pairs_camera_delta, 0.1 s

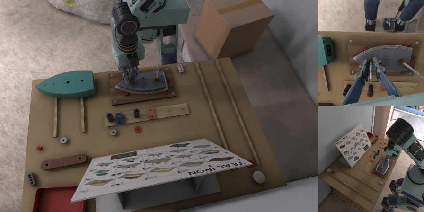R -113 -112 810, -8 45 89, 88 -39 27, 16. Base. Camera 747, 7 -45 -89

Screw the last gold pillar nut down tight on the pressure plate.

position x=+1 y=+0 z=+0 rotation rx=+0.0 ry=-0.2 rz=-0.4 grip=+10
